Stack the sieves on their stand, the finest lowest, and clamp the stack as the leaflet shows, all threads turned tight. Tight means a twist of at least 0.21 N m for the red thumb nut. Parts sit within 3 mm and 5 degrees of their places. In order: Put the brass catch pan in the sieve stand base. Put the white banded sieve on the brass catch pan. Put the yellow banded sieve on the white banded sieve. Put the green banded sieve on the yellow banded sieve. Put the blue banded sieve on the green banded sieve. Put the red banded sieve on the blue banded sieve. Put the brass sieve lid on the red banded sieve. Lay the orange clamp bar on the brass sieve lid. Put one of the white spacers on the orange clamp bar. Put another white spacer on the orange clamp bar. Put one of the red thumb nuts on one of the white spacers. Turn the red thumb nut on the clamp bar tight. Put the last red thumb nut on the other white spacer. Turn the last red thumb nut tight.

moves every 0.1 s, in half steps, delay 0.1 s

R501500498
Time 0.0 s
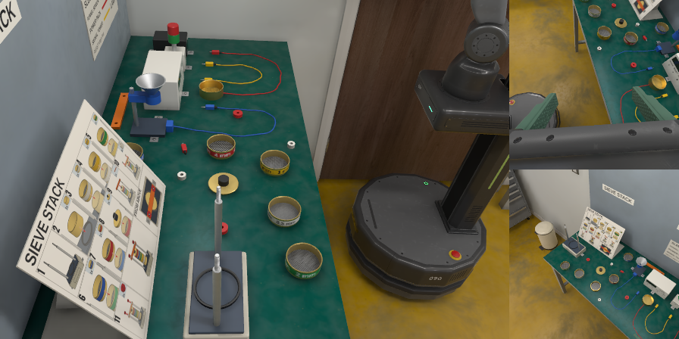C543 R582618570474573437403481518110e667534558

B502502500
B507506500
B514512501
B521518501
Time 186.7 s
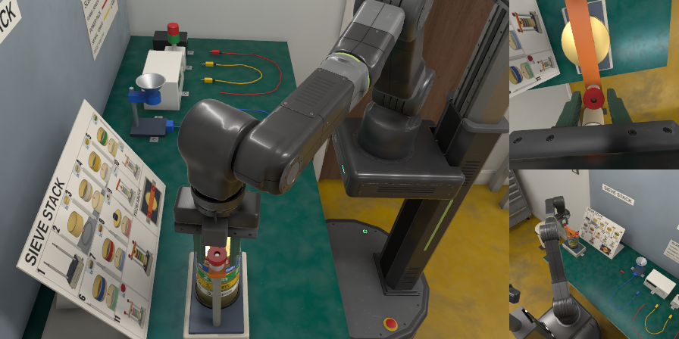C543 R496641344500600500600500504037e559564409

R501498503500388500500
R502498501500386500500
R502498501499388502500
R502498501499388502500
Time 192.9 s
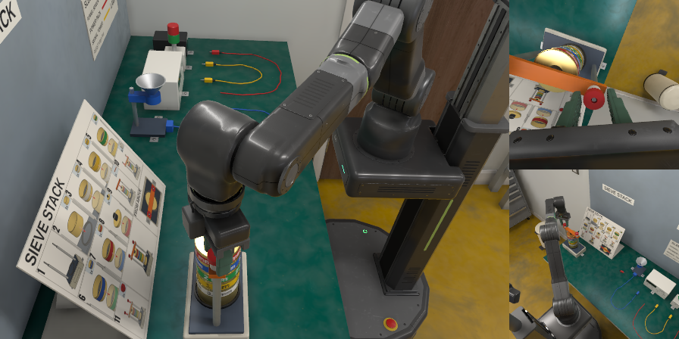C543 R495642344500600500551500414037e559565409

R503498504499394502500
R503496504500394500500
R501498503500394500500
R502500501500394500500
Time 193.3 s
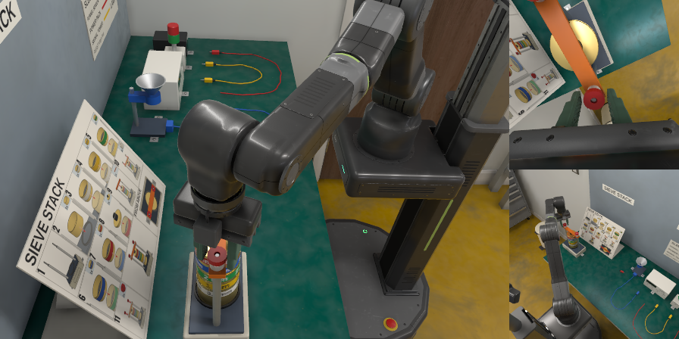C543 R496642344500600500597500476037e559564409

R503498504502394501500
R503496504499394502500
R502498501499394502500
R502498501500394500500
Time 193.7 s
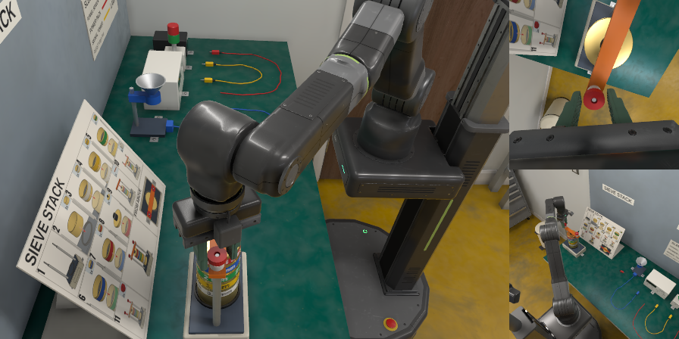C543 R496642344500600500586500552037e559564409

R502498501500394500500
R501498503500394500500
R503498504500394500500
R503498504500394500500
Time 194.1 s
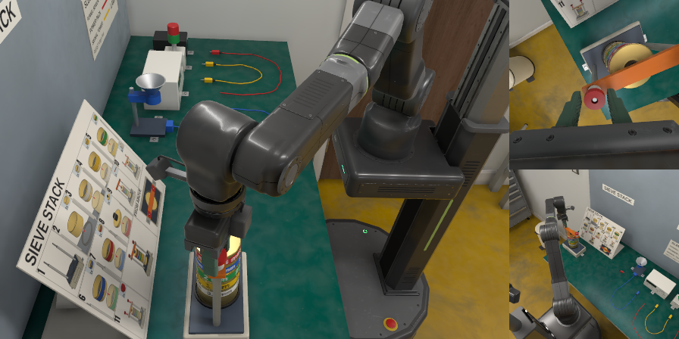C543 R495642344500600500523500597037e559565409

R502498501499402502463
R502498501499438502500
R503498504500476500500
hold
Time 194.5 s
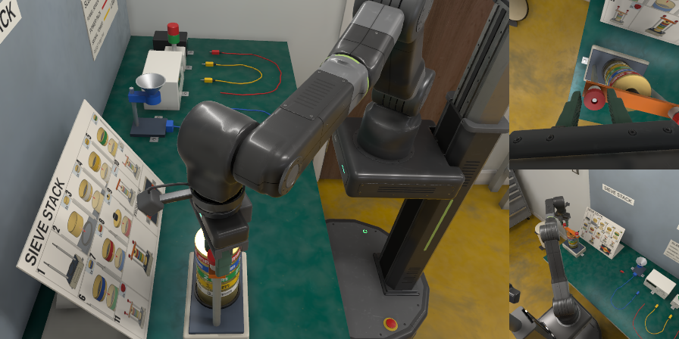C543 R495642344500600500459500591037e559565409

hold
hold
hold
R502498501500544500500
R502498501500588500500
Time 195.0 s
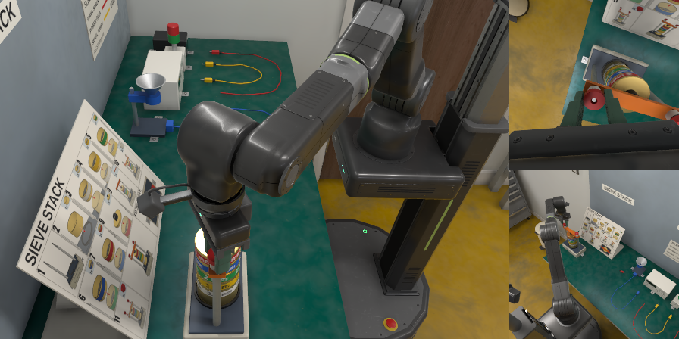C543 R495642344500600500461500592029e559565409

R502498501500604500500
R502498501500604500500
R502498501500606500500
R502498501500606500500
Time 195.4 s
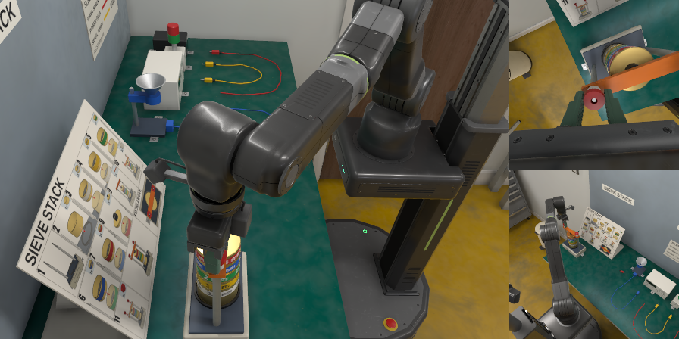C543 R495642344500600500545500590029e559565409

R502498501500606500500
R502498501500606500500
R502498501499606502500
R502498501499606502500
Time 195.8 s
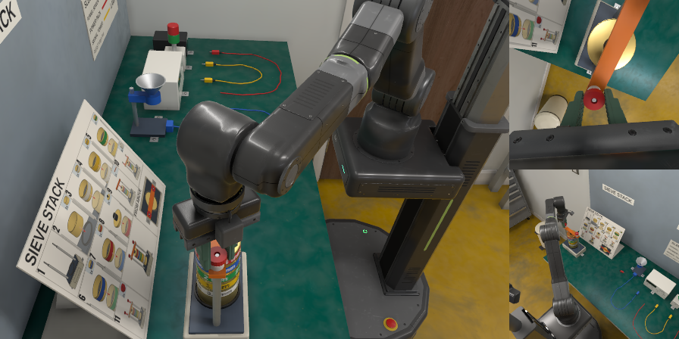C543 R495642344500600500591500541029e559565409

R502498501500606500500
R502498501500606500500
R502498501499606502500
R502498501499606502500
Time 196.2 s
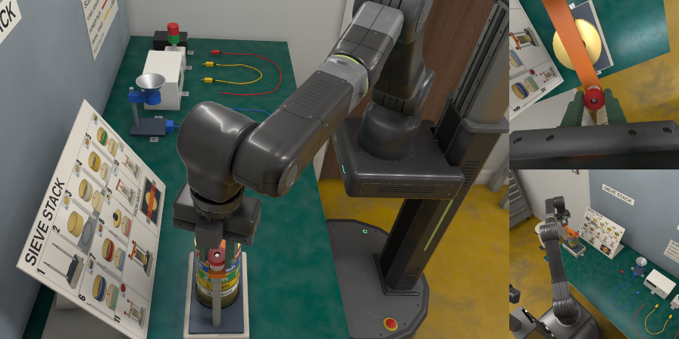C543 R496642344500600500593500464029e559565409

R502498501499606502500
R502498501500604500500
R502498501500604500500
R502498501499606502500
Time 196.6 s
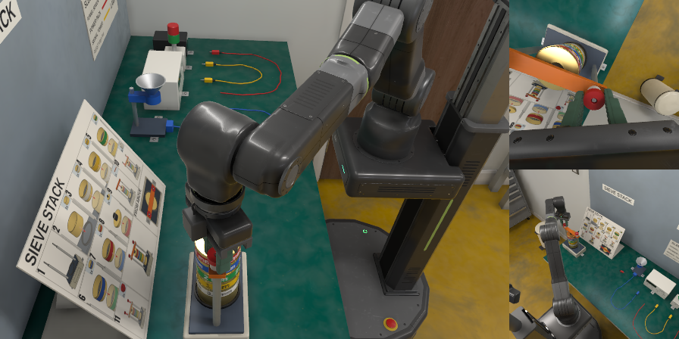C543 R496642344500600500541500409029e559565409

R502498501499606502500
R502498501500606500500
R502498501500606500500
R501498503500606500500
